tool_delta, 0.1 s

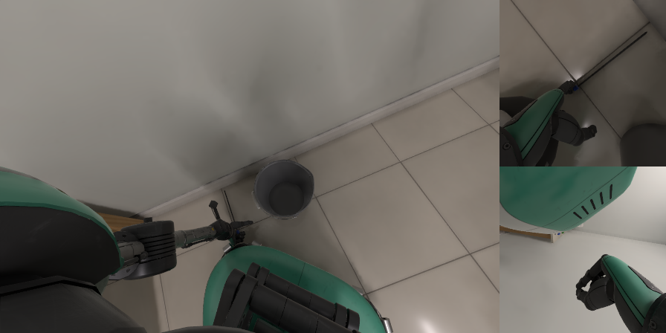R 78 -188 136, -53 51 68, -83 -13 -55, 0, tips 14 38 123, 19 49 125, 6 44 68, -10 41 60, -21 40 55. L -201 911 79, 71 67 21, 62 -74 27, 96, tips 24 -25 125, 27 -143 97, 4 -139 114, -9 -33 68, -20 -33 62. Base. Head 26 43. Camera 985, -19 91 36, 98 21 0

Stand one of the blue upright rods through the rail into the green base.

R500500500t500502500i500503500m500500501r500500500l500499501 L501501501t501500500i500500500m500501500r500500499l501500500 B500500500 E501500
